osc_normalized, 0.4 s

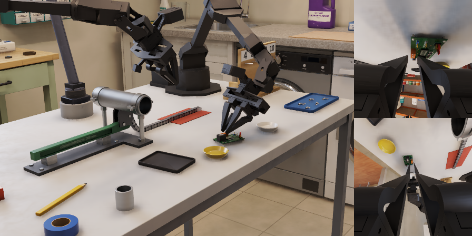R 450 -20 177, 15 59 -79, -97 26 1, 15. L 494 122 29, -19 -68 -71, 96 -26 0, 17. Camera 1240 -815 422, -67 68 -29, 72 70 -3

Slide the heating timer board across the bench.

[0.000, 0.000, 0.000, 0.000, 0.000, 0.000, 0.55, -0.007, 0.015, -0.042, 0.005, 0.006, 0.002, 0.49]
